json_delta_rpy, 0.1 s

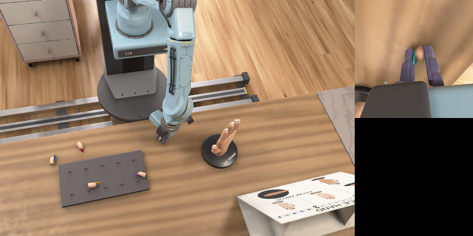R 630 6 18, 14 -23 -96, -87 -49 -1, 16. Base. Camera 1141 -174 1129, -46 20 -87, 23 97 10

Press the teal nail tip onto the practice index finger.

{"arm": {"position": {"x": 0.0, "y": 0.0, "z": 0.5}, "grip": 0.00}}
